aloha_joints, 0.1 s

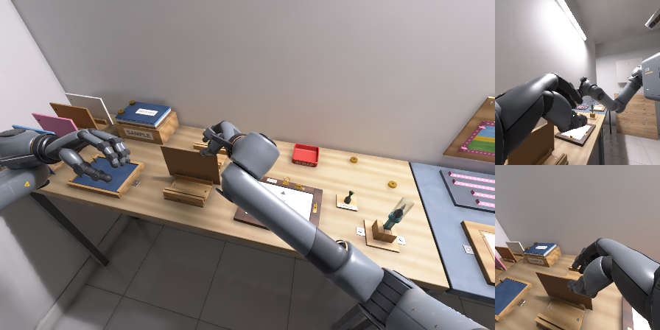R joints 31 12 -43 105 1 -60 88, 608 108 1034, 25 70 -67, 97 -21 13, 24, tips 17 26 124, 25 67 125, 6 67 124, -14 67 121. L joints 25 73 -38 76 -10 92 108, 468 283 1090, -41 -78 -48, -39 62 -67, 24, tips 17 -26 124, 25 -67 124, 6 -67 124, -14 -67 121. Torso joints 677. Base. Head 0 45. Camera 132 0 1435, 71 0 -70, 0 -100 0
[0.438, 1.276, -0.668, 1.324, -0.172, 1.608, 1.884, 0.25, 0.017, -0.026, 0.124, 0.025, -0.067, 0.124, 0.006, -0.067, 0.124, -0.014, -0.067, 0.121, 0.548, 0.218, -0.744, 1.833, 0.022, -1.052, 1.540, 0.25, 0.017, 0.026, 0.124, 0.025, 0.067, 0.125, 0.006, 0.067, 0.124, -0.014, 0.067, 0.121, 0.677, 0.000, 0.000, 0.000, 0.001, 0.781]

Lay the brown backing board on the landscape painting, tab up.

[0.438, 1.277, -0.667, 1.327, -0.171, 1.607, 1.885, 0.25, 0.017, -0.027, 0.124, 0.025, -0.067, 0.124, 0.006, -0.067, 0.124, -0.015, -0.067, 0.121, 0.640, 0.210, -0.775, 1.721, 0.086, -1.008, 1.672, 0.25, 0.017, 0.026, 0.124, 0.025, 0.067, 0.125, 0.006, 0.067, 0.124, -0.014, 0.067, 0.121, 0.676, 0.000, 0.000, 0.000, 0.002, 0.780]
